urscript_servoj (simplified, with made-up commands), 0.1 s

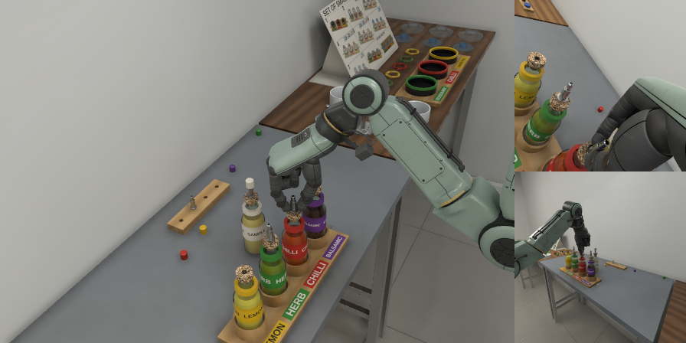R joints -6 -7 138 20 -97 -25, 438 129 188, 3 2 -100, 77 64 3, 2, tips 20 40 148, 22 68 150, 8 54 76, -13 51 67. Torso joints 763. Base. Camera -27 702 810, 56 -58 -59, -75 -66 -6
servoj([-0.1119, -0.1225, 2.4088, 0.3539, -1.6843, -0.4333])
rq_move(250)
set_thumb([0.020, 0.040, 0.148])
set_index([0.022, 0.068, 0.150])
set_middle([0.008, 0.054, 0.076])
set_ring([-0.013, 0.051, 0.067])
set_torso([0.763])
set_base([0.000, 0.000, 0.0000])

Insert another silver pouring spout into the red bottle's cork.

servoj([-0.1127, -0.1220, 2.4060, 0.3531, -1.6833, -0.4340])
rq_move(248)
set_thumb([0.020, 0.039, 0.148])
set_index([0.022, 0.069, 0.150])
set_base([0.000, 0.000, 0.0003])
